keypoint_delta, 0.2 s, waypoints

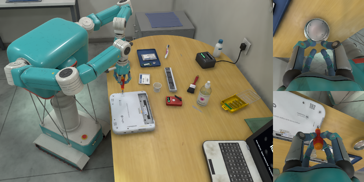R -54 795 898, 0 100 2, 29 -2 96, 17, tips 0 -15 122, 14 0 122, 0 15 122, -16 0 122. L -82 835 1214, 0 100 0, 15 0 -99, 22, tips 0 18 123, 18 0 123, 0 -18 123, -18 0 123. Base. Camera 1674, 2 69 72, 100 -3 0

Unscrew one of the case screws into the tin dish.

R500499500496501519507501479t501530477i461506464m503460464r539508465 L500499500500501504501501495t500499500i500500500m500500500r500500500 B500500500
